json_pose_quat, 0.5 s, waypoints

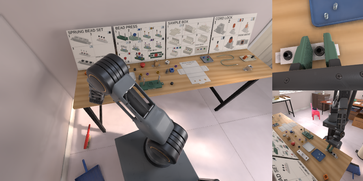R 558 198 41, 80 -15 -58, -17 -98 1, 23. Camera 8 141 703, 54 -20 -81, -35 -94 0
{"arm": {"position": [0.558, 0.198, 0.041], "rotation": [0.045, 0.885, -0.075, 0.458], "gripper": 0.023}}

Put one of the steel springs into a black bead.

{"arm": {"position": [0.580, 0.180, 0.062], "gripper": 0.056}}
